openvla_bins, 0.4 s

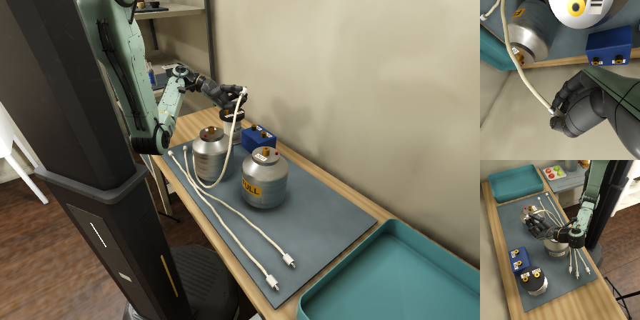R 3 -252 896, 85 -5 -52, 42 66 62, 16, tips 19 37 148, 31 73 149, 8 71 150, -14 51 67. Base. Camera 712, -2 -79 -61

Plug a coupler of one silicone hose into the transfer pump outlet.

142 135 151 77 116 135 3 128 128 128 128 128 128 128 128 128 128 128 128 128 128 128
